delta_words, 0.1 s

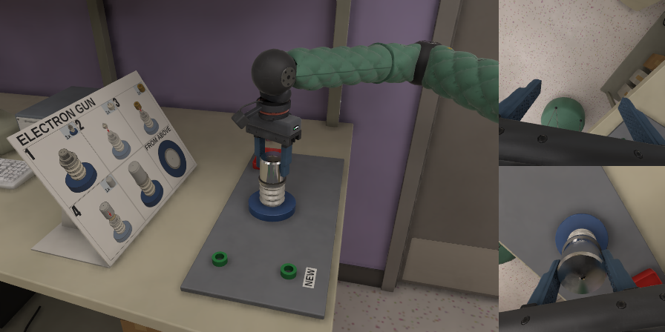R 44 433 761, 0 100 0, -77 0 64, 56. L -278 243 198, 0 100 0, -10 0 99, 110. Camera 557, -1 49 87, 100 2 0

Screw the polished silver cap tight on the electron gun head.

R right 0 cw 30 close 10 L right 0 tipaway 0
